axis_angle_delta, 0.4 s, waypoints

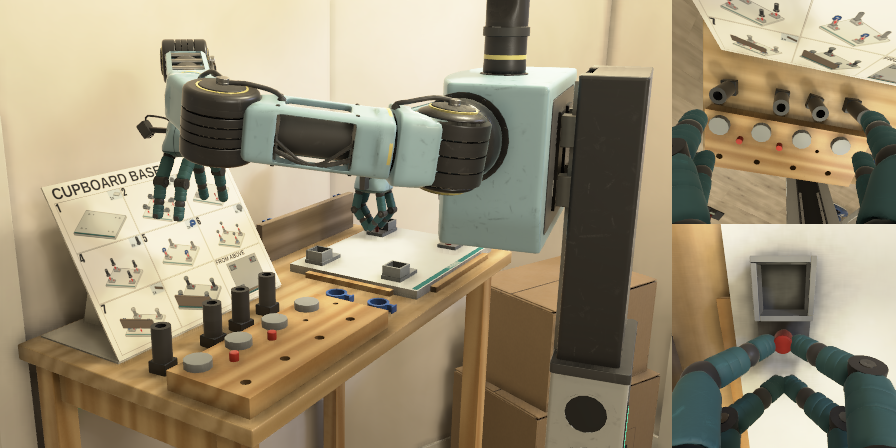R 432 -510 17, 0 0 -100, -98 18 0, 8, tips 19 -13 130, 19 11 130, -19 5 130, -19 -5 130. L 513 122 208, 0 0 -100, 0 -100 0, 112, tips 19 66 131, 19 -66 131, -19 -66 131, -19 66 131. Base. Camera -163 1160 512, 37 -89 -27, -92 -38 0

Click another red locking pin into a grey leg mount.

right position: 0.0 0.0 0.7; rotation: 0.10 0.05 0.99 0.8; gripper: 0.0; thumb: 0.0 2.2 -1.2; index: 0.0 -3.4 -2.2; middle: 0.0 -3.1 -2.3; ring: 0.0 3.1 -2.3
left position: 0.0 0.1 0.0; rotation: -0.63 -0.77 -0.09 0.1
base: 0.0 0.0 0.0
